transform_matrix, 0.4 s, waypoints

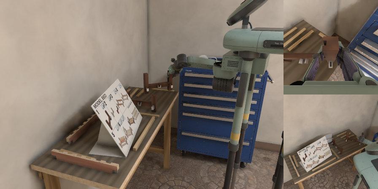R 688 -236 170, 59 -47 -66, -62 -78 0, 30. Base. Camera -53 1269 660, 52 -77 -36, -83 -55 -2
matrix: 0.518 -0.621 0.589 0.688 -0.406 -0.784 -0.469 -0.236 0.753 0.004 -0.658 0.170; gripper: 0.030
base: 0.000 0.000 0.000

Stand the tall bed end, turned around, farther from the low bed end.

matrix: 0.285 -0.901 0.326 0.682 -0.598 -0.433 -0.675 -0.268 0.749 -0.003 -0.662 0.165; gripper: 0.000
